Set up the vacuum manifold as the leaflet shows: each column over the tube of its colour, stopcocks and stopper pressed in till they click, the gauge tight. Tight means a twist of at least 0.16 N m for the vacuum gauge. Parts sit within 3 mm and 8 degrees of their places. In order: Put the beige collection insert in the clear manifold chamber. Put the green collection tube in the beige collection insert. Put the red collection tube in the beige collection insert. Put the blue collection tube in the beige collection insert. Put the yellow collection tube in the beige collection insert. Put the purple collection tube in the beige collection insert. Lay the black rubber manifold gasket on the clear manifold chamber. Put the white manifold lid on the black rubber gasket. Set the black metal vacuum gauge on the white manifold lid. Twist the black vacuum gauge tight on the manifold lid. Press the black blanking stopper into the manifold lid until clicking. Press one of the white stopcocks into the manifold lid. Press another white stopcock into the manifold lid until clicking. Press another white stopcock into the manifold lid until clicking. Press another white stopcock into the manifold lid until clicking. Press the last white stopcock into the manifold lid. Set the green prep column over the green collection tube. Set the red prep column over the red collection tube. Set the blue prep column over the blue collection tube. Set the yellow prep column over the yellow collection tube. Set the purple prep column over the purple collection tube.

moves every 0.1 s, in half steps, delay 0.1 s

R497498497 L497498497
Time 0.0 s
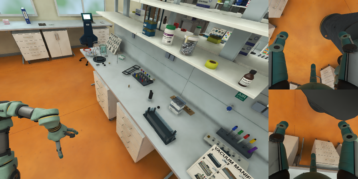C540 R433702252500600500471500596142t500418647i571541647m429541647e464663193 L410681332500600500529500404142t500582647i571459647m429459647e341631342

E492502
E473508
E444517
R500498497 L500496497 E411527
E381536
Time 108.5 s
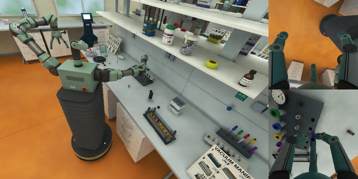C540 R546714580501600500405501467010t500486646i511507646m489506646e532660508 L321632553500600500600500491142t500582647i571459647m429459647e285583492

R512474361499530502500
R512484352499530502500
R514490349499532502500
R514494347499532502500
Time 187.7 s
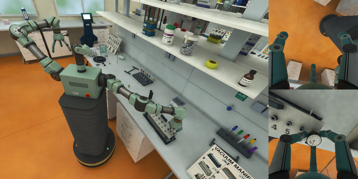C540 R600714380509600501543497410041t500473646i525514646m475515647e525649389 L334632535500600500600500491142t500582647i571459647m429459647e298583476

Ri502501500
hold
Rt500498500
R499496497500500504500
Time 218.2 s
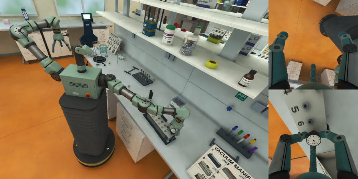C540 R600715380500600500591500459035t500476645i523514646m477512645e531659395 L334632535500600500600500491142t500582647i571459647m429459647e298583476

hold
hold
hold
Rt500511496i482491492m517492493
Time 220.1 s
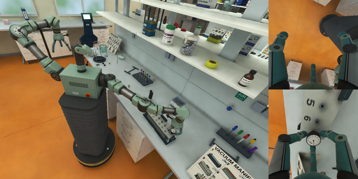C540 R600715379500600500589500546043t500472646i526515646m473514646e531657395 L334632535500600500600500491142t500582647i571459647m429459647e298583476

R500496500500368500500t500497501i502501501m499501501
R498496499500370500500m499501501
R498496499500370500500
R498496499500370500500m500501500
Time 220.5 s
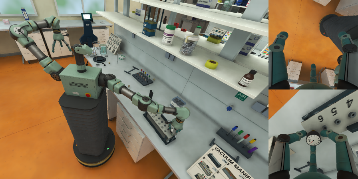C540 R600714379500600500529500596047t500469646i527516647m472515647e532654395 L334632535500600500600500491142t500582647i571459647m429459647e298583476

R499498497500370500500t500504500i496497500m504498500e505498503
R499498497500370500500t500505500i495497500m505498500
R500498500502376501500t500501500i498499499m502499500
R500496500500412500500t500505498i492495497m508496497
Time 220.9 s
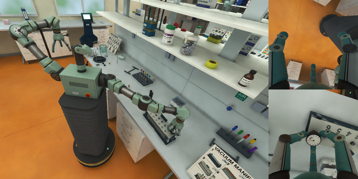C540 R600715379500600500453500588040t500472646i524515647m475514647e532654396 L334632535500600500600500491142t500582647i571459647m429459647e298583476

Rt500511496i485491493m515492493
R498496499t500516493i478487489m521488489
R496496498500498500500t500516493i476485487m523487488
Rt500510496i483489492m516492493
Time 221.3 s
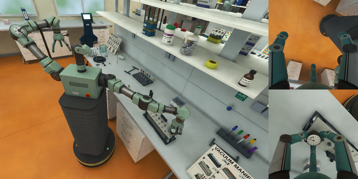C540 R600715379500600500437500577035t500475645i523514646m477512646e532653396 L334632535500600500600500491142t500582647i571459647m429459647e298583476

Rt500509497i485490493m515493494
R498496499500508500500
R498496499500542500500t500509497
R496496498500584500500
R496496498501614498500t500508497i485492494m514493495
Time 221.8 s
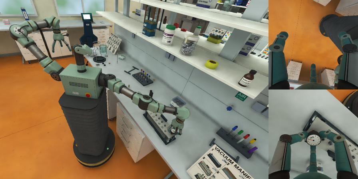C540 R600715379499600500455500589036t500475646i523513646m477513646e532653396 L334632536500600500600500491142t500582647i571459647m429459647e298583476

R496496498501624498500m513494495e499512497 Le500500500
R496496498500626500500i486493494
R496496498500626500500t500509497i484492493m514493494
R496496498500626500500
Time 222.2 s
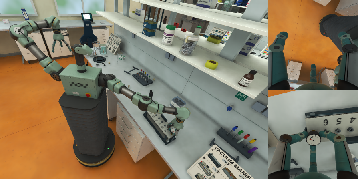C540 R600715379500600500529500596036t500475646i524514646m477513646e532655396 L334632535500600500600500491142t500582647i571459647m429459647e298583476

R496496498500626500500t500510496i482491492m516492493
R496496498500626500500
R496496498500626500500i483491492m515492493
R496496500500626500500i483493493m513492494e500514500
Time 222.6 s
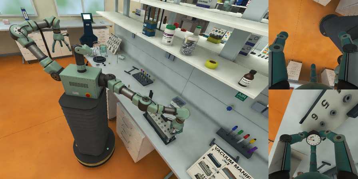C540 R600715379500600500587500549036t500475646i525512646m479514646e532656396 L334632535500600500600500491142t500582647i571459647m429459647e298583476

R496496500500622500500
R498496499500486500500t500509497i480498493m510488495
Rt500509496i480500493m508484494
Ri481501493m507482494
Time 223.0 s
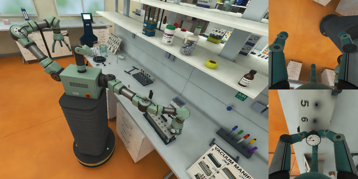C540 R600715380499600501596500527036t500474646i522512646m478515646e532657396 L334632536500600500600500491142t500582647i571459647m429459647e298583476

Rt500510496i485498494m512487493
Ri489496495m515490493
R498498495500502500500t500514495i488493495m519489491
R498498495500516500500t500516494i486491493m522487489
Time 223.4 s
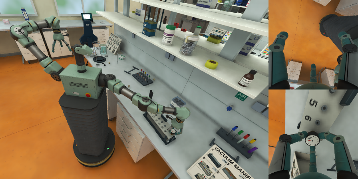C540 R600715380499600500593500537036t500473646i519514645m475512646e532657396 L334632536500600500600500491142t500582647i571459647m429459647e298583476

R498498495498530499500t500516493
R498496495498528499500t500515494m519487490
Rt500514494i485493493m517486491
R497496496500506500500
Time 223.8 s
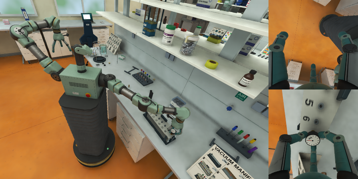C540 R600715380500600500597500524035t500474646i521512645m478515646e532657396 L334632536500600500600500491142t500582647i571459647m429459647e298583476

Rt500515494i483495493m516483491
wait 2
R497496496500506500500m515482490
R497496496500508500500
R497496496500508500500t500514494i483496493m514482491
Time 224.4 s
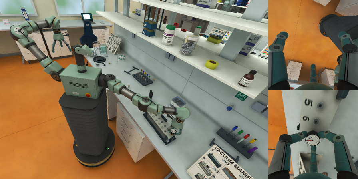C540 R600715380499600500598501522035t500474646i521511645m478515646e532657396 L334632536500600500600500491142t500582647i571459647m429459647e298583476

hold
Ri483497494m513481491
hold
Rt500515494m514480490
hold
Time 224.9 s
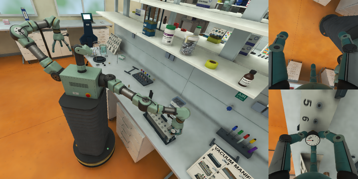C540 R600715379499600500598501520036t500473646i522512646m478515646e532657396 L334632536500600500600500491142t500582647i571459647m429459647e298583476

hold
Rt500508497i491499497m508492496
Rt500500499i499500500m501500500
Rt500498500i501501500m499500500
Rt500497500i502501500m497500500
Rt500497500i502502500m496501500
R498498499m497501500
Rt500499500
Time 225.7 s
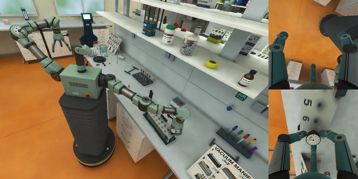C540 R600714379499600500598501519043t500470646i525513646m475516646e532657396 L334632536500600500600500491142t500582647i571459647m429459647e298583476

hold
R497490501
R497476501i501500500
R498456499i502501500m499500500
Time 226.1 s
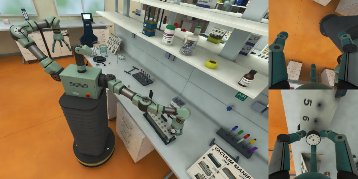C540 R600713379499600500598501519045t500469646i526514646m474517646e532656396 L334632535500600500600500491142t500582647i571459647m429459647e298583476

R498440499t500499500i502502500
R496440513501496498500m499499500
R492456536501490498500t500499501
R487474565501482498500t500501500i497499499m502498499
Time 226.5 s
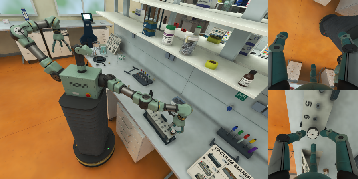C540 R600704381500600500598500521047t500468646i527516646m473516646e531650395 L334632535500600500600500491142t500582647i571459647m429459647e298583476

R482488593503474499500t500506498i491495497m509494497
R479496617504466497500t500502499i497498499m503498499
R477502631504462497500t500507498i492495497m509495497
R475506639504460497500t500499501i501501501m499500501e498524495 Le500498500
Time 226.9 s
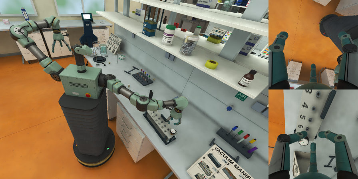C540 R597703400501600501592498539035t500472645i521512644m479512644e527651390 L334632535500600500600500491142t500582647i571459647m429459647e298583476

R474508645504458497500t500503500i496498500m505497499
R474508650504458495500t500497502i505503503m495503503
R473508652504458495500m495503502
R473508652504456495500t500499501i504502502m496503502
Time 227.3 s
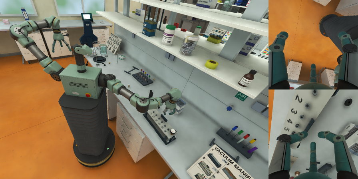C540 R593705426503600503579495561038t500472646i523513646m477513646e529655392 L334632536500600500600500491142t500582647i571459647m429459647e298583476

R473508652504456497500e537520547
R474508650502456496500t500502499i497498499m503498499e544518557
R474508650502458496500t500501500i499499500m500499500e545518564
R474508650503458495500t500502500i497498499m502498499
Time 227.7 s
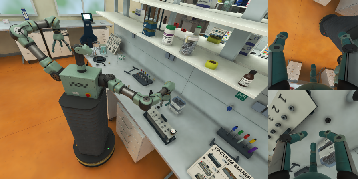C540 R589707453504600505560493580037t500473646i523513646m477513646e536658402 L334632536500600500600500491142t500582647i571459647m429459647e298583476

R474506650503456495500t500506498i492495497m508495497
R474506650503456495500t500501499i497499499m503499499
R472508649501456494500t500507498i491495497m509495497
R472508649501458494500t500499501i501500501m499501501e541502600
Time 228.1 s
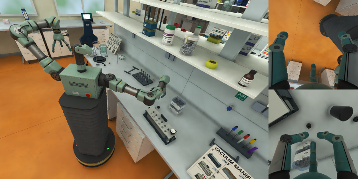C540 R585709480506600507537491593026t500477645i517510645m483510644e545658416 L334632536500600500600500491142t500582647i571459647m429459647e298583476

R472508649501458494500t500505499i493496498m506496498
R474506650503458495500t500497502i505503503m495503503
R475508648502456492500i505503502
R475508648502456492500t500498501i505503502m496503502
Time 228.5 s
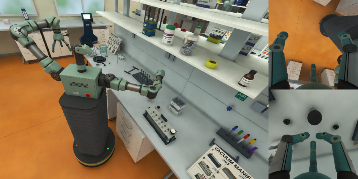C540 R580711507507599509511490599027t500477646i518510646m482510646e551657436 L334632536500600500600500491142t500582647i571459647m429459647e298583476

R475508648502458492500t500500501
R474506650501458494500t500502499i498499499m503498499
R472506649500458491500t500506497i491495496m509495496
R472508649500458491500t500503499i497498499m503498499e487488642 Le500500504
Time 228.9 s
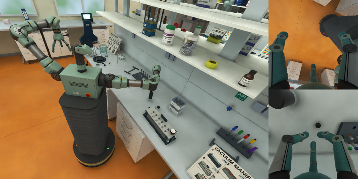C540 R576713534509599511485490598023t500479645i517510645m484510645e552654459 L334632536500600500600500491142t500582647i571459647m429459647e298583476

R474508645500458491500t500507498i491495496m508495496
R476508642500460491500t500497502i503502502m497501502
R477510635500460491500t500502500i496498499m505497499
R477516626500464491500t500497502i505503503m495503503
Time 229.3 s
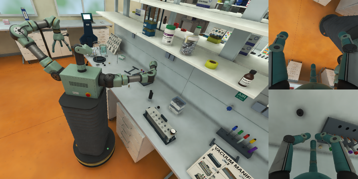C540 R572715560511599513460493591017t500481645i513508644m487507645e547653484 L334632536500600500600500491142t500582647i571459647m429459647e297583476

R477518616501466494500t500502500i498499500m502499500
R482522591501474494500t500498501i504502502m495503502
R487524563500482496500
R492518534502490496500
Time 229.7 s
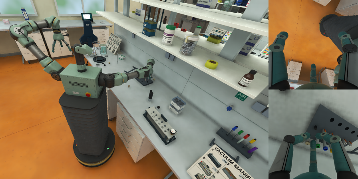C540 R569720578512598514445495583020t500481646i515509646m484509646e538656503 L334632536500600500600500491142t500582647i571459647m429459647e297583475

R495510511
hold
hold
R499496497
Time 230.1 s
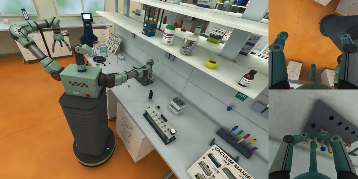C540 R569721580512598515443494582023t500480646i516509646m483510646e537657505 L334632535500600500600500491142t500582647i571459647m429459647e297583475

hold
hold
hold
hold
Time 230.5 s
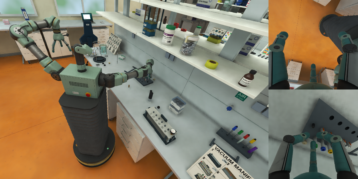C540 R569722580512598515443494582023t500480646i516509646m483510646e536657505 L334632536500600500600500491142t500582647i571459647m429459647e297583476

hold
R497496492
hold
hold
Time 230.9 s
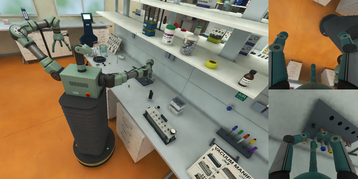C540 R569722579512598515443494582023t500480646i516509646m483510646e537657504 L334632536500600500600500491142t500582647i571459647m429459647e297583475

hold
R501514498
R501532498
R501554498498500499500
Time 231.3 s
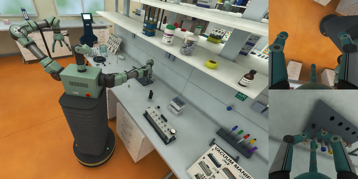C540 R570724579512598515443495582023t500480646i516509646m483510646e536658505 L334632536500600500600500491142t500582647i571459647m429459647e297583476

R498564499
R498562499t500503499i496498498m504498498
R496548498t500502500i499500500m501499500
R497530496t500503499i496498499m504498499
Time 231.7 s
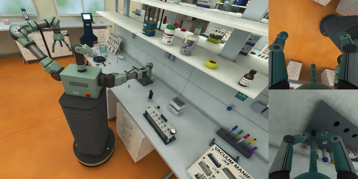C540 R570735580512598514443495582019t500482646i515509645m485509646e534664507 L334632536500600500600500491142t500582647i571459647m429459647e297583476

R497518496t500505498i493496497m507496497
R497508496t500501500i499499500m501499500
Rt500498502i503502502m497502502
Rt500497502i505503503
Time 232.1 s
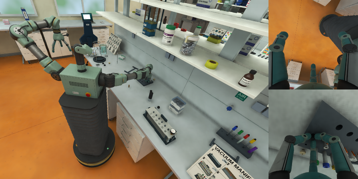C540 R570738579512598514443495582015t500483646i513507645m487508646e534666508 L334632536500600500600500491142t500582647i571459647m429459647e297583475

Rt500502499i498499499m502499499
Rt500507497i491495496m509495496
Rt500505500i496498500m504498500
Rt500498501i503501501m498501501
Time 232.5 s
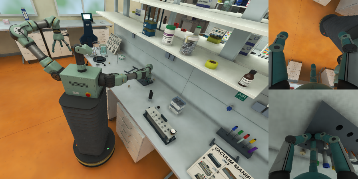C540 R570738580512598514443495582011t500486646i511507645m489507645e534666508 L334632536500600500600500491142t500582647i571459647m429459647e297583475

Rt500501499i498499499m502499499
Rt500505497i493495495m508495495
Rt500510496i488493494m512493494
Rm510494495
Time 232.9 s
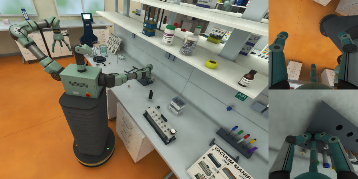C540 R570738579512598514443495582009t500486645i511506645m490506645e534666508 L334632536500600500600500491142t500582647i571459647m429459647e297583475

Ri490495495
hold
hold
R497480496t500514492i483490489m517490489
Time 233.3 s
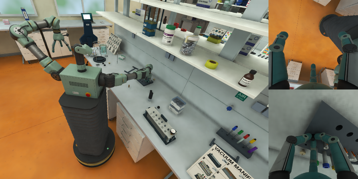C540 R570738579512598514443495582009t500487646i510506645m490506645e534666508 L334632536500600500600500491142t500582647i571459647m429459647e297583475

R497464496t500522487i474485480m526484480
R499448493t500522486i473484479m526484479
R501444485t500522486
R508448460500506500500i475485479
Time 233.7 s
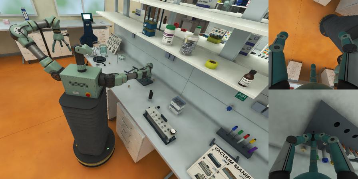C540 R570731579512598514443495582007t500487645i509506645m491506645e536662505 L334632536500600500600500491142t500582647i571459647m429459647e297583475

R516456430501512503500
R525464397500520504500
R531468375500522504500
R534472361498524504500
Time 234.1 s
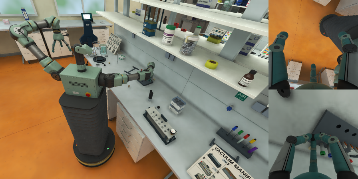C540 R574725564512598513451494587007t500487645i509506645m491506645e545657489 L334632536500600500600500491142t500582647i571459647m429459647e297583475

R535474355498526504500
R534474352498528504500
R533476349499528506500
R533474349500528504500
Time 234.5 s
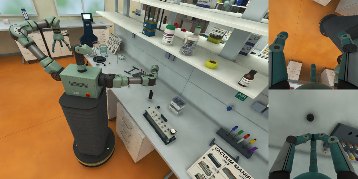C540 R581721538512599511466494594007t500487645i509506645m491506645e552656464 L334632536500600500600500491142t500582647i571459647m429459647e297583476

R532474347498528504500
R529474348498528504500i475484480m525483479
R528474347498526504500e489506379 Le501500503
R524476345498526504500e481510382
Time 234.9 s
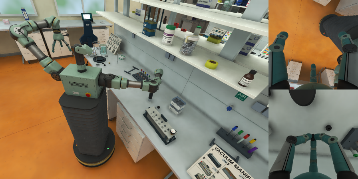C540 R587717511512599509483493598007t500487645i509506645m491506645e552655441 L334632536500600500600500491142t500582647i571459647m429459647e297583476

R521476346498528504500
R519476345498528504500
R519474345498528504500
R516474343496528503500e459498400
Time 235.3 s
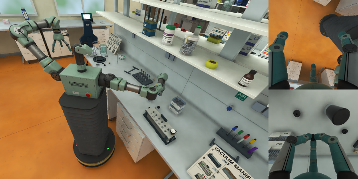C540 R591713484511599506500494600007t500487645i509506645m491506645e546656421 L334632536500600500600500491142t500582647i571459647m429459647e297583476

R513474344497528501500
R511476343497528501500
R509476344499528502500
R507474343499528502500e449488422
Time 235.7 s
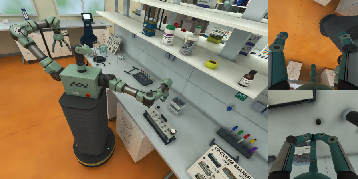C540 R593709456511599503517495598007t500487645i509506645m491506645e538655404 L334632536500600500600500491142t500582647i571459647m429459647e298583476

R505474343497528501500
R502474343497528501500m524482479
R502476343497528501500
R499476346497528501500
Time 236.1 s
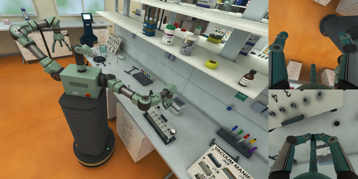C540 R594705429510599501533496594007t500487645i509506645m490506645e529652392 L334632536500600500600500491142t500582647i571459647m429459647e298583476

R498476348497528501500e455488456
R497478354498526499500e460490463
R496484362498524499500
R497492378498522499500
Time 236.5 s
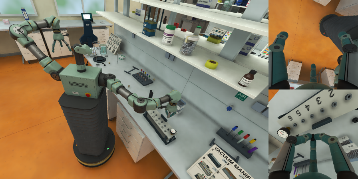C540 R594702403510600498548497588007t500487645i509506645m490506645e521649385 L334632535500600500600500491142t500582647i571459647m429459647e298583476

R496500398498518499500
R498520435500512500500
R496538467
R498548490
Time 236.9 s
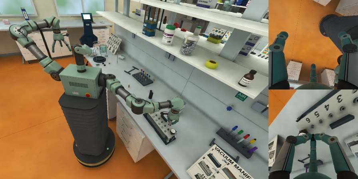C540 R594705389510600498555497583007t500487645i509506645m490506645e519650383 L334632535500600500600500491142t500582647i571459647m429459647e298583476

R497544496
R500528500498500499500
R497512501
R497500501
